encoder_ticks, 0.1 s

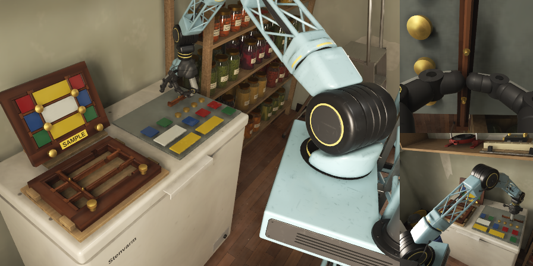R joints 41 61 1 75 0 44 -26, 680 -530 895, 2 0 -100, 96 -27 2, 1, tips 0 -14 158, 30 101 172, 0 10 160, -30 102 173. Torso joints 621. Base. Camera 141 690 1649, 28 -76 -58, -93 -37 4
2516,2737,2055,2898,2051,2546,1758,1,0,-14,158,30,101,172,0,10,160,-30,102,173,621,0,0,2048

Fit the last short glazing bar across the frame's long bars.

2516,2737,2055,2898,2051,2546,1757,0,0,-8,154,30,97,175,0,0,155,-30,99,175,621,0,0,2048
